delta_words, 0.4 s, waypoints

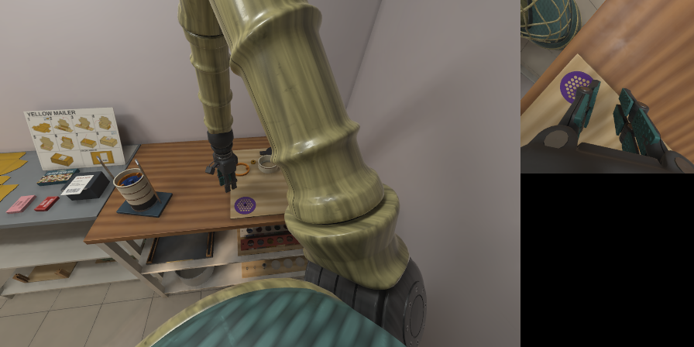R -134 563 543, -1 100 0, -60 -1 80, 35. Base. Head -44 43. Camera 677, 0 68 73, 100 0 0

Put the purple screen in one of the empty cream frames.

R right 81 down 46 near 29 cw 12 close 2 B500500500
